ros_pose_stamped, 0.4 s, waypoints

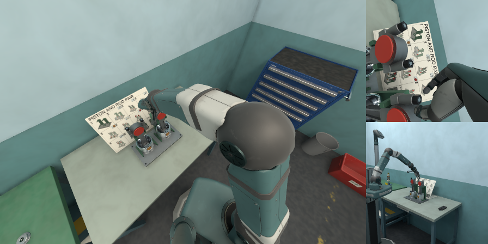R 325 560 320, 44 4 -90, -10 100 0, 16, tips 15 25 124, 16 69 125, 6 44 74. Base. Head 26 55. Camera 4 205 841, 51 25 -82, 44 -90 0
pose: {position: {x: 0.3254, y: 0.5602, z: 0.3199}, orientation: {x: -0.048, y: 0.973, z: 0.012, w: 0.225}}
gripper: {position: 0.0163}
thumb: {thumb_x: 0.0148, thumb_y: 0.0250, thumb_z: 0.1242}
index: {index_x: 0.0156, index_y: 0.0688, index_z: 0.1254}
middle: {middle_x: 0.0061, middle_y: 0.0438, middle_z: 0.0743}
base: {forward: 0.0000, left: 0.0000, turn_left: 0.000}
head: {pan: 0.460, tilt: 0.961}

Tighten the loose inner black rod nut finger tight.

pose: {position: {x: 0.3251, y: 0.5604, z: 0.3082}, orientation: {x: -0.050, y: 0.972, z: 0.013, w: 0.228}}
gripper: {position: 0.0165}
thumb: {thumb_x: 0.0149, thumb_y: 0.0243, thumb_z: 0.1242}
index: {index_x: 0.0155, index_y: 0.0685, index_z: 0.1254}
middle: {middle_x: 0.0060, middle_y: 0.0439, middle_z: 0.0744}
